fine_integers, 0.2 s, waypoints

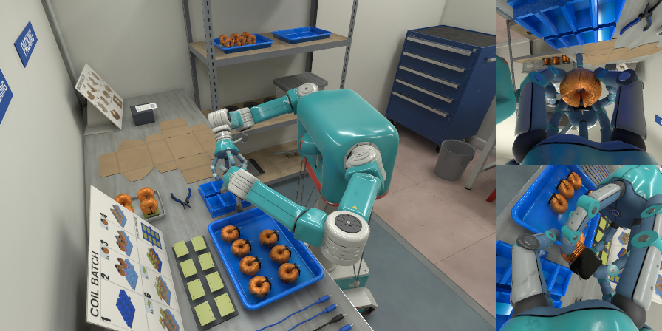R 456 129 970, -7 79 -61, 100 10 1, 75, tips 0 -44 123, 96 0 108, 0 44 123, -94 0 111. L 453 136 971, 9 -86 -51, 73 40 -55, 56, tips 0 37 122, 34 0 123, 0 -32 123, -35 0 123. Base. Camera 510 957 1604, -11 -81 -58, -99 15 -2
45559,12853,97009,-15761,-17481,-7884,7530,0,-4446,12342,9630,0,10832,0,4423,12318,-9389,0,11063,45311,13632,97107,8971,22115,-12047,5563,0,3658,12250,3376,0,12274,0,-3245,12263,-3529,0,12277,0,0,0

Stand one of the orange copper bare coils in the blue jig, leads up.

45601,12810,96950,-15767,-17480,-7881,6522,0,-3958,12341,9592,0,10879,0,3929,12318,-9644,0,10832,45313,13620,97162,8968,22110,-12052,4073,0,1837,11677,677,-400,11271,500,-647,11263,-1129,-500,11477,0,0,0
